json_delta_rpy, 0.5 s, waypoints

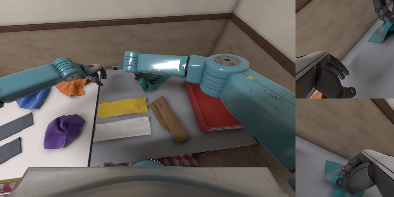R 597 50 93, 9 5 -99, 96 -26 7, 2, tips 16 41 122, 21 57 124, 4 58 124. L 572 253 73, 6 -8 -100, -99 14 -7, 33, tips 15 -23 124, 21 -71 125, 4 -71 125. Base. Head 0 57. Camera 143 0 555, 54 0 -84, 0 -100 0

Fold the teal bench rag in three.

{"right": {"position": {"x": -1.7, "y": 6.8, "z": -1.6}, "rotation": {"roll": 0.1, "pitch": 0.1, "yaw": 0.0}, "grip": 0.00, "thumb": {"thumb_x": -0.1, "thumb_y": 3.6, "thumb_z": -1.1}, "index": {"index_x": -0.1, "index_y": -2.9, "index_z": -1.0}, "middle": {"middle_x": 0.1, "middle_y": -1.4, "middle_z": -0.6}}, "left": {"position": {"x": 0.1, "y": 2.9, "z": 1.5}, "rotation": {"roll": -0.2, "pitch": 0.1, "yaw": 0.5}, "grip": 0.35, "thumb": {"thumb_x": 0.1, "thumb_y": 0.3, "thumb_z": 0.0}, "index": {"index_x": 0.0, "index_y": 0.5, "index_z": 0.1}, "middle": {"middle_x": 0.0, "middle_y": -0.2, "middle_z": -0.1}}, "base": {"forward": 0.6, "left": -0.6, "turn_left": 0.0}}
